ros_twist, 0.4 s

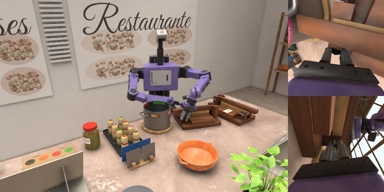R 533 104 81, 98 19 0, -6 31 95, 18. L 655 127 77, 9 -36 -93, -19 91 -37, 28. Base. Camera 1898 -143 752, -93 -1 -37, 0 100 -3

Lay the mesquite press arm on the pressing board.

right_twist: {linear: {x: 0.014, y: 0.002, z: -0.001}, angular: {x: 0.00, y: 0.00, z: 0.00}}
right_gripper: {position: 0.000}
left_twist: {linear: {x: 0.000, y: 0.000, z: 0.000}, angular: {x: 0.00, y: 0.00, z: 0.00}}
left_gripper: {position: 0.000}
cmd_vel: {linear: {x: 0.000, y: 0.000}, angular: {z: 0.000}}
